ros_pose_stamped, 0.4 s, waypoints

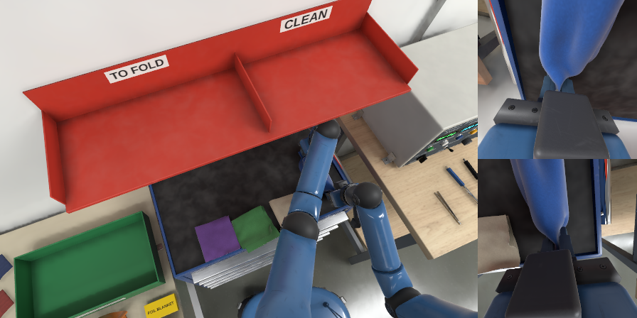R 511 -73 22, 34 12 -93, 32 -95 0, 12. L 690 -9 21, 20 7 -98, -32 95 0, 14. Base. Camera 193 252 991, 44 0 -90, -5 -100 -2
right_pose: {position: {x: 0.5109, y: -0.0727, z: 0.0217}, orientation: {x: -0.971, y: -0.158, z: -0.179, w: 0.030}}
right_gripper: {position: 0.0125}
left_pose: {position: {x: 0.6898, y: -0.0091, z: 0.0214}, orientation: {x: -0.162, y: 0.981, z: 0.018, w: 0.106}}
left_gripper: {position: 0.0136}
base: {forward: 0.0000, left: 0.0000, turn_left: 0.000}

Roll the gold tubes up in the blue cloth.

right_pose: {position: {x: 0.5088, y: -0.0731, z: 0.0343}, orientation: {x: -0.968, y: -0.165, z: -0.185, w: 0.033}}
right_gripper: {position: 0.0063}
left_pose: {position: {x: 0.6859, y: -0.0099, z: 0.0343}, orientation: {x: -0.168, y: 0.978, z: 0.020, w: 0.119}}
left_gripper: {position: 0.0073}
base: {forward: 0.0002, left: 0.0000, turn_left: 0.000}
